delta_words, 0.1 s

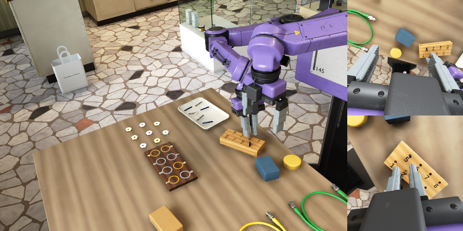R 179 713 857, 7 97 -25, -96 0 -26, 18. L 178 542 702, 0 100 0, -57 0 82, 94. Camera 778, -6 59 81, 99 10 0

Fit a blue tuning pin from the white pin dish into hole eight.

R left 15 up 31 away 14 tipaway 2 ccw 2 tipleft 2 L right 0
